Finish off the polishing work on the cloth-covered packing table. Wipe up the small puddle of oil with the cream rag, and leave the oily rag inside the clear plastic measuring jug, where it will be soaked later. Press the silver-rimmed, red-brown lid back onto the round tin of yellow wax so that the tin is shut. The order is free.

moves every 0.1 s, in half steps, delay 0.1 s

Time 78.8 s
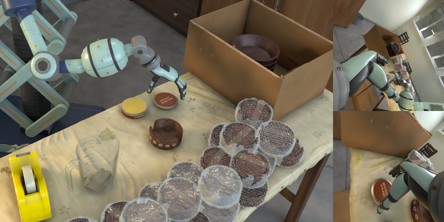C541 R525755565500600500600500501096t515488623i522605624m504606625r487607622e419729554 L485677667497513401408461497096t515512623i521394624m504394625r487393622e441700785

hold
hold
R496512501
R497526503
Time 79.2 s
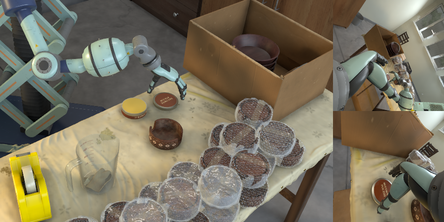C541 R525755565500600499600500501096t515488623i522605624m504606625r487607622e420729555 L485677667497513401408461498096t515512623i521394624m504394625r487393622e441700785

R497530503
R496524501
R496522501
R496520501
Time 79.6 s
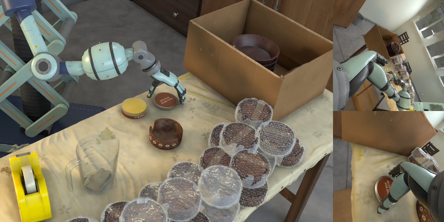C541 R525761565500600500600500501096t515488623i522605624m504606625r487607622e419731556 L485677667497513401408461497096t515512623i521394624m504394625r487393622e441700785

R498512501
R497504499
hold
hold
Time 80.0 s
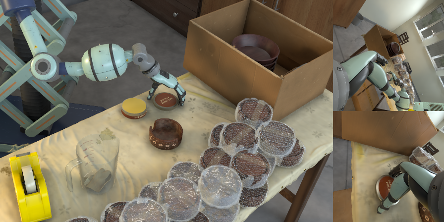C541 R525763565501600500600499501096t515488623i522605624m504605625r487607622e418731556 L485677668497513401408461498096t515512623i521394624m504394625r487393622e441700785

R496500500501500502500t500508501i499497501m500497500r500497500
R496498500t500509501i499495501m500495500r500495500
Rt500508501
R497498499t500506500i500495500m500494500r500496500
